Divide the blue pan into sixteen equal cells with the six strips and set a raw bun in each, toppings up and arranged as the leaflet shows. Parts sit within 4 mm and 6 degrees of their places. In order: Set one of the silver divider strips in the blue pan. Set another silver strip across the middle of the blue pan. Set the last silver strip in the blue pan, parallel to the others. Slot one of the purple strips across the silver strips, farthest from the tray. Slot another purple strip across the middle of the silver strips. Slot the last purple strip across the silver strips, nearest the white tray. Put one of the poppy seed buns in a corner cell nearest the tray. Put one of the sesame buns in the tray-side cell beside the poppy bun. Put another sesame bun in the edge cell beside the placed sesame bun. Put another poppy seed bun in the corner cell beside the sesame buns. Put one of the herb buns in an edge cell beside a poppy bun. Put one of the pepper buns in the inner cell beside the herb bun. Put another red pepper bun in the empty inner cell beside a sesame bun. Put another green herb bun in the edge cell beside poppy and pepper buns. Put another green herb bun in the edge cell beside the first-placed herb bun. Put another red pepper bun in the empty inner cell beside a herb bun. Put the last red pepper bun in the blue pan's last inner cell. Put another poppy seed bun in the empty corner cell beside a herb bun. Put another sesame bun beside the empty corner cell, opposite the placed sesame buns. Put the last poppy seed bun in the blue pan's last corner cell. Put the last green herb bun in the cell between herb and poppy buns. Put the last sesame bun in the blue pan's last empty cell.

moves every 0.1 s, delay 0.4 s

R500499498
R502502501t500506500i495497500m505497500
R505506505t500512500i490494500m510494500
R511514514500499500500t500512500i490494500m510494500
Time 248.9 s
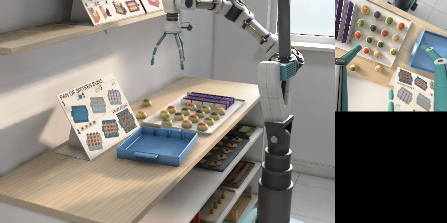C519 R503628795500600500445500417175t500404700i583548700m417548700e581571842

R517523524t500511500i491495500m509495500
R523533533500498500500t500511500i490495500m510495500e521513540
R527539540500497500500t500511500i490495500m510495500e527516545
R530542543t500511500i491495500m509495500
R532544545500497500500t500511500i491494500m509494500
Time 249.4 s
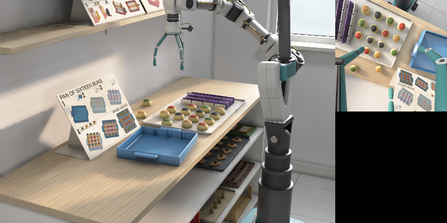C519 R505630797500600500445500417157t500415700i574542700m426542700e582572845

R531545545500497500500t500511500i491494500m509494500
R531545545500497500500t500511500i490494500m510494500e535525542
R531545544501497499500t500511500i490494500m510494500
R531544545501497499500t500511500i490494500m510494500
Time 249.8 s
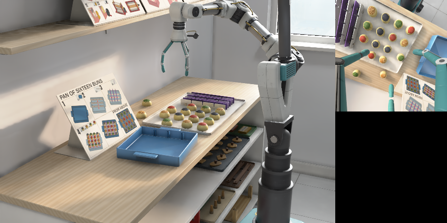C519 R513642809500600500447500415130t500429700i562536700m438536700e590576858

R532545545501497499500t500511500i490494500m510494500
R531545545500497500500t500512500i490494500m510494500e539530532
R532545545500497500500t500512500i490494500m510494500e541529529
R531544545t500512500i489494500m511494500
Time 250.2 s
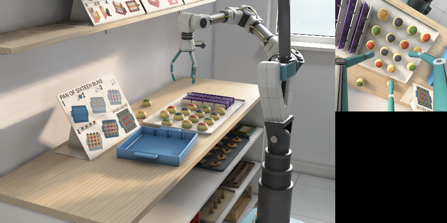C519 R523657825499600499450499413102t500444700i550529700m450529700e601584872

R530543543500498500500t500512500i489494500m511494500
R528541541501498500500t500513500i489494500m511494500
R523533533501498500500t500513500i489494500m511494500
R518524524501498500500t500513500i489494500m511494500
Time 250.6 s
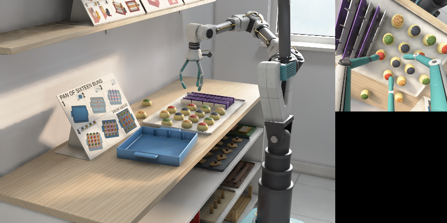C519 R533672840500600500453500412072t500459700i538521700m462521700e614593883

R511514514t500506500i489494500m511494500
Rt500505500i495497500m505497500
Rt500503499i498499499m502499499
Rt500510497i492495496m508495496
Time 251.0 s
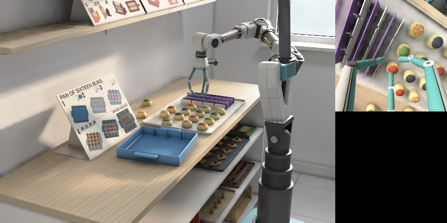C519 R542686854500600500455500411041t500475700i524514700m476514700e626603890

Rt500501500i498499500m502499500
Ri500500501m500500501
hold
hold
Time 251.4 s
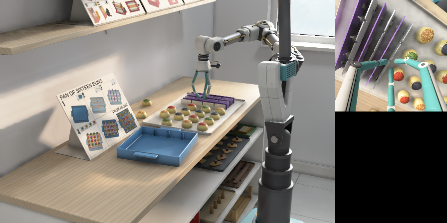C519 R545689858500600500456500410021t500484700i515509700m485509700e629606891

R500498498
R500497497
hold
hold
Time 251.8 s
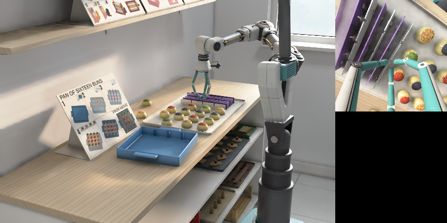C519 R545690858500600500456500410018t500485700i513508699m487508699e629606891

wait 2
R501499499
R501499500e502499500 B500501500
R501499501e503498500 B499502500
R501499502 B499503500
R502499503 B499504500
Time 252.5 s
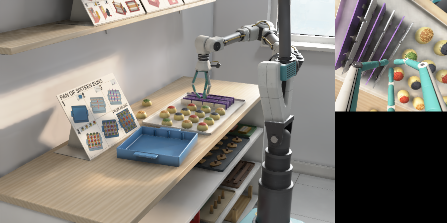C519 R545689857500600500456500410018t500485700i513508699m487508699e629606891

R502499505 B499506500
R502499506 B498507500
R503498506 B498507500
R503498508 B497508500
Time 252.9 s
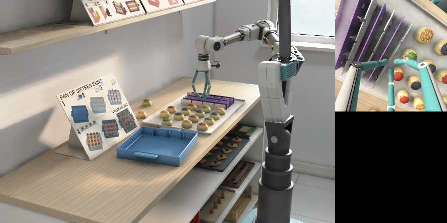C519 R545689857500600500456500410018t500485700i513508699m487508699e629605890

R504499510 B497509500
R504499511 B497510500
R505499512 B497511500
R505499513 B497512500
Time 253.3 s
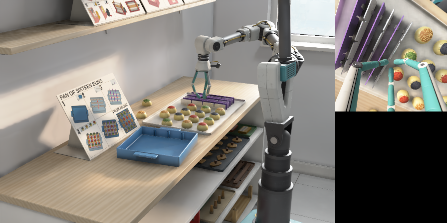C519 R544689857500600500456500410018t500485700i513508699m487508699e630605888

R505499514 B497512500
R505498515 B496513500
R505499516 B496514500
R506498516 B496514500
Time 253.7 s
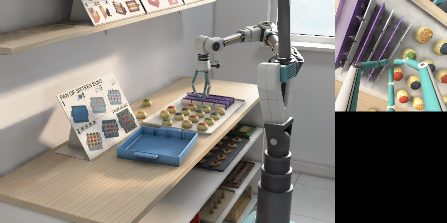C519 R545689857500600500456500410018t500485700i513508699m487508699e631606885

R506499517 B496515500
R507499518 B495515500
R507499519e513501501 B495516500
R507498518e512502501 B495516500
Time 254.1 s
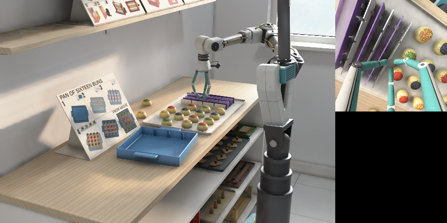C519 R544689856500600500456500410018t500485700i513508699m487508699e633607880

R506499520e510503501 B495517500
R506498520e510504501 B495517500
R507499520 B495517500
R507499520 B495517500
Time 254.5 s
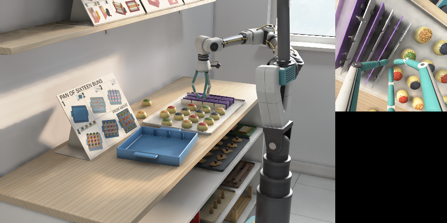C519 R545689856500600500456500410018t500485700i513508699m487508699e634609874

R508499520 B495517500
R507498521 B495517500
R507498520 B495517500
R507499521 B496517500
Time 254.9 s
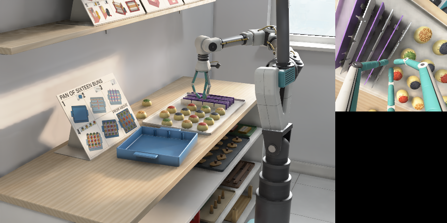C519 R544689856500600500456500410018t500485700i513508699m487508699e635609867

R507499520 B496517500
R507499520 B495517500
R507498519 B495517500
R507498518 B495516500
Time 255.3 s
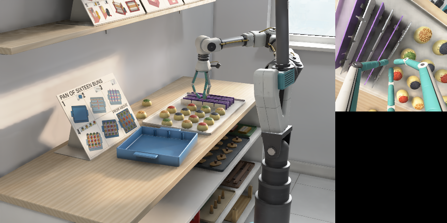C519 R544689856500600500456500410018t500485700i513508699m487508699e636610860

R506499519 B496515500
R506499518e505501500 B496515500
R506499518e503500500 B496514500
R506498516 B496514500
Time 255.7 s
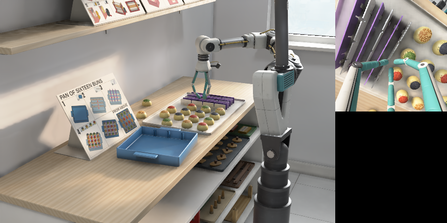C519 R545689856500600500456500410018t500485700i513508699m487508699e636612854

R506498515 B496513500
R505499515 B496513500
R505498513 B497511500
R505499512 B497511500
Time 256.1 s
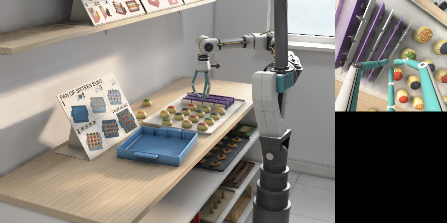C519 R544689856500600500456500410018t500485700i513508699m487508699e636612847

R504499512 B497510500
R504499511 B497509500
R503498509 B498508500
R504499508 B498507500
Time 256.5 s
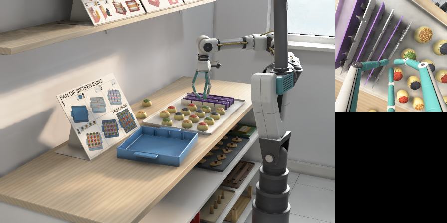C519 R544689856500600500456500410018t500485700i513508699m487508699e636613842

R503499507 B498506500
R503498505 B498505500
R502498504 B499504500
R502499503 B499503500
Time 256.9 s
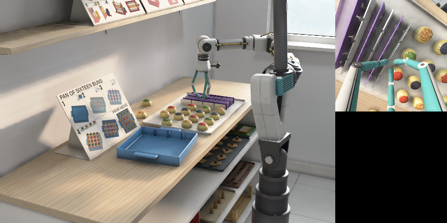C519 R544689857500600500456500410018t500485700i513508699m487508699e635613838

R501499502 B500502500
hold
hold
hold
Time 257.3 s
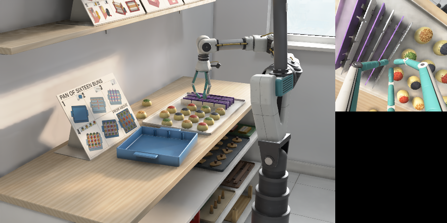C519 R545689857500600500456500410018t500485700i513508699m487508699e635614836

hold
R500503499
R500508499
R500515499
R499519499t500503500i498499500m502499500
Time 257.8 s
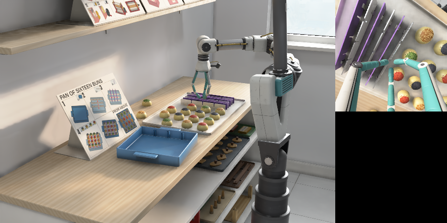C519 R545689857500600500456500410018t500485700i513508699m487508699e635614836

R499519499t500505500i496498500m504498500
R500516499t500505500
R500510499t500505500i496497500m504497500
Rt500505500i496497500m504497500
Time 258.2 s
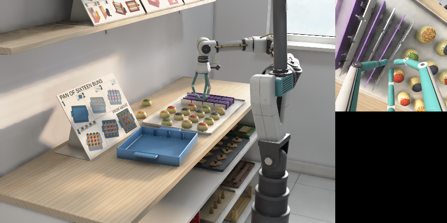C519 R545692857500600500456500410018t500485700i513508699m487508699e634614836

Rt500505500i496497500m504497500
Rt500500499i495497500m505497500
Rt500500499i495497500m505497500
Rt500506498i496497498m504497498
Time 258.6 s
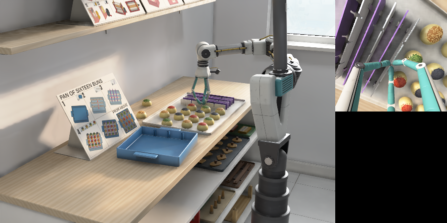C519 R544698858500600500456500410007t500491700i509505700m491505700e634616836

R500495498t500512497i492495496m508495496
R500488498t500514496i488493494m512493494
R500476498i489492494
R500463497m511492494
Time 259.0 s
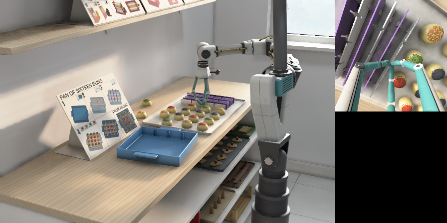C519 R544698858500600500456500410003t500490700i505504700m495504700e634617836

R496459490500497500500e497487498
R490464480500493500500e493485498
R483476465500488500500
R475487451499483500500
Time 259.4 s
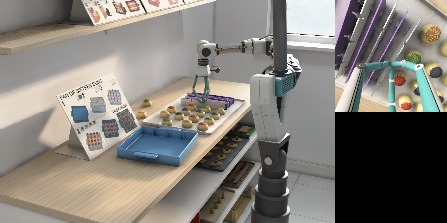C519 R544696858500600500456500410000t500494700i504505700m495505700e634616836

R470494441499480500500
R467498436499478500500e469493499
R466499434499477500500e465490497
R466499433499476500500e463491496
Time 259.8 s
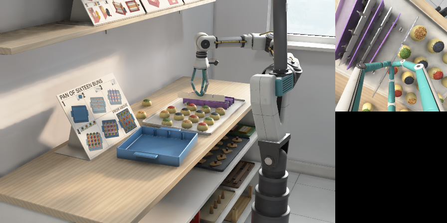C519 R542685853499600500462500408000t500494700i504504699m496505699e633612836

R466499433499476500500e461493495
R465498433499476501500e459493493
R466498432499477501500e457493491
R466499433499477501500e454492488
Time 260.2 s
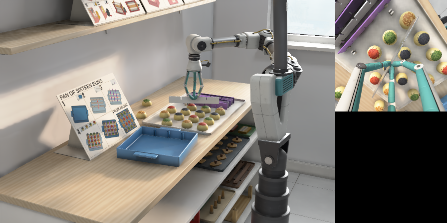C519 R530683831500600499488499401000t500494700i504504699m496505699e623609835

R466499434499477501500
R466499433499476501500
R466499433499476501500
R466499433500476501500e449498478
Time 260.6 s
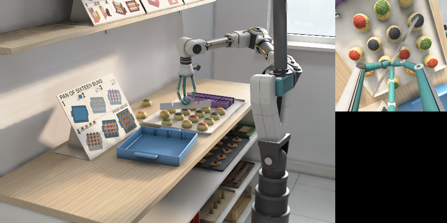C519 R518684809500600499514499401000t500494700i504504699m496505699e609606833

R465499433499477501500e449499475
R466499433499477501500e449497471
R466499433499477501500
R466499433499476502500
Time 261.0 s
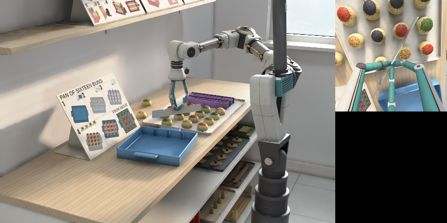C519 R507684788500600498540498408000t500494700i504504699m496505699e593604828

R466499433500476502500e452503463
R466499433500476502500i489493495m510491496e454504461
R466499433500477502500e455504457
R466500433499477501500e456508454
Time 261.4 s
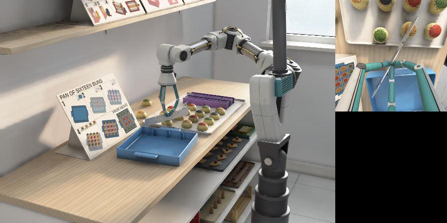C519 R495684767500600497563498422000t500494700i504504699m496505699e575603818

R467499436499478501500e459508452
R469499440499479501500e464508453
R474499449500482502500
R481499462500486502500
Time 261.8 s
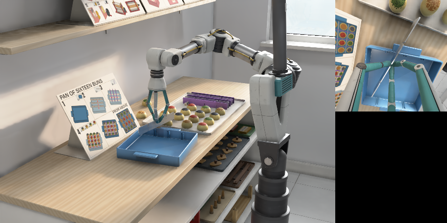C519 R485684748499600497579499439000t500494700i504505699m495505700e559603805

R489499476
R495499488500496501500
hold
hold
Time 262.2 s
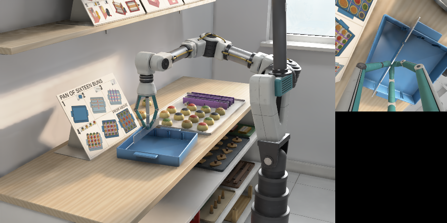C519 R474684727499600496592499462000t500494700i504505699m495505700e546606789

hold
R501502500498501502500
R501504501497502503500
R501508502497502503500
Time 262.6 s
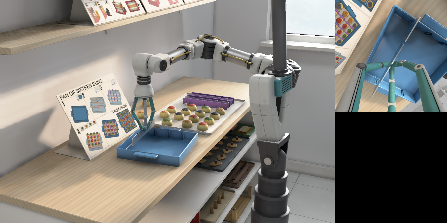C519 R472684723499600496594500467000t500494700i504505699m495505700e543607785

R501509501
R502509502
R502508502
R501508502
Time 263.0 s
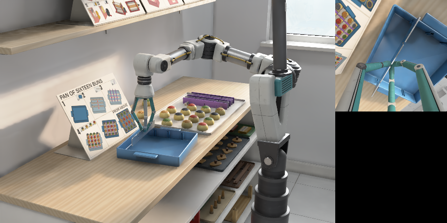C519 R472685723497600494594501466000t500494700i504505699m495505700e544607786

R501509500501500499500
R500511498503500499500
R500514497
R500516497503500499500e494503491
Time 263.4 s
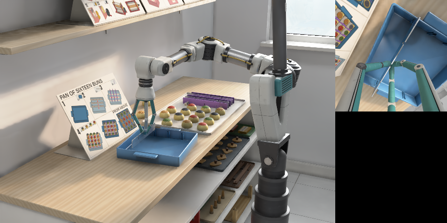C519 R472688724496600493594502465000t500494700i504505699m495505700e545609789

R500517498502500499500e495504493
R500515498e496505495
R501513498t500508497i492494496m508493496e496509497
R501508498t500503499i497498499m503498499
